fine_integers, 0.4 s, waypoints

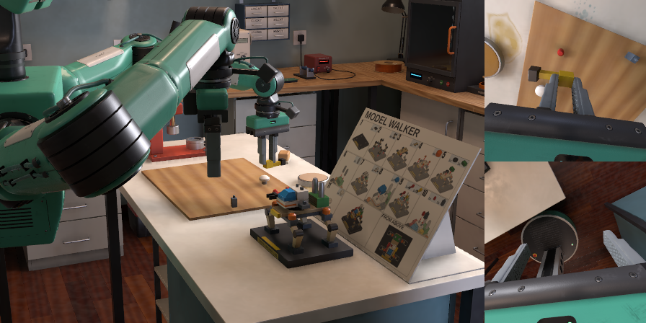R 397 -298 1111, 0 0 -100, -14 -99 0, 110. L 658 356 907, 0 0 -100, -94 -35 0, 21. Base. Camera 215 -1369 1425, 20 94 -28, 98 -21 -1
39728,-29830,111072,-31304,2223,-2,11000,65791,35644,90704,-25773,17937,95,2077,0,0,0

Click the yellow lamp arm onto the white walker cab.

39744,-29790,111073,-31299,2223,-3,11000,65659,31582,94590,-21026,23294,73,0,3,-1,-3
